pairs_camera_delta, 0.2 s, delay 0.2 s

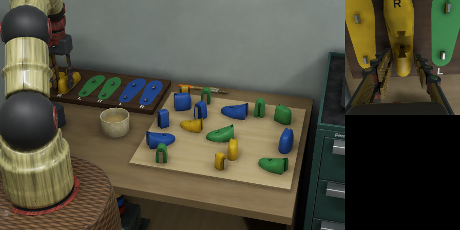R -393 -120 2064, 2 84 54, 96 14 -26, 43. Base. Camera 1822, -2 -85 -53

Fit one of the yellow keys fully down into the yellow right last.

position x=+1 y=-17 z=-10 rotation rx=+0.0 ry=+0.0 rz=+0.1 | base forward=+0 left=+0 turn_left=+0.0
